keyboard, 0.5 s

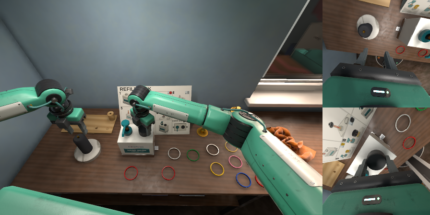R -83 568 412, 0 100 -1, 73 -1 -69, 55. L -353 499 353, 0 100 0, 100 0 -3, 51. Base. Camera 749, 0 71 70, 100 0 0

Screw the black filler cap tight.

R> d1 s1 e44 z14
